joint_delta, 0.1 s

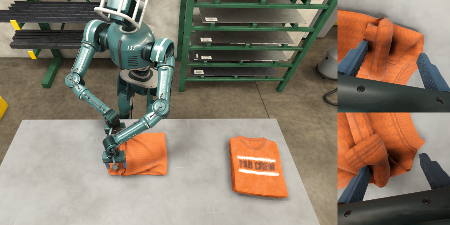R joints 67 -2 -94 72 69 -79 50, 423 83 841, 1 1 -100, 45 -89 0, 80. L joints 68 22 -86 58 70 -74 -115, 585 175 841, 8 4 -100, 45 -89 0, 80. Torso joints 456. Base. Camera 953 609 1974, -58 -22 -79, -39 92 3

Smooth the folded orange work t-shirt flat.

R502499502503501497502500 L502504502506504496499501
